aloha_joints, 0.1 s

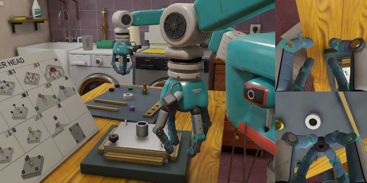R joints 101 101 -94 97 -73 88 -145, 415 -522 132, 1 -1 -100, 94 -35 1, 19, tips 0 -16 121, 16 0 121, 0 16 121, -16 0 121. L joints 136 61 -123 111 -53 65 65, 426 208 144, 0 0 -100, 98 18 0, 38, tips 0 25 123, 25 0 123, 0 -26 123, -25 0 123. Torso joints 332. Base. Camera 606 666 383, -20 -94 -27, -98 21 -1
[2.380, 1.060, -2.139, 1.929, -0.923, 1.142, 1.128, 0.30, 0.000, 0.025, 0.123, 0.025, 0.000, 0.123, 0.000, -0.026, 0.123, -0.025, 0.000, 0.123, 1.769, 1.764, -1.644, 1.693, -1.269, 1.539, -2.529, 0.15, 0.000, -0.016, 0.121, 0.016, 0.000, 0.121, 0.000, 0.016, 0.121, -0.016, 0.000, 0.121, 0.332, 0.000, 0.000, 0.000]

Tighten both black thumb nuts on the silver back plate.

[2.379, 0.976, -2.139, 1.865, -0.879, 1.122, 1.290, 0.30, 0.000, 0.025, 0.123, 0.026, 0.000, 0.123, 0.000, -0.026, 0.123, -0.026, 0.000, 0.123, 1.811, 1.742, -1.645, 1.830, -1.255, 1.524, -2.528, 0.04, 0.000, -0.004, 0.114, -0.002, 0.000, 0.110, 0.000, -0.003, 0.109, 0.003, 0.000, 0.110, 0.331, 0.000, 0.000, 0.000]
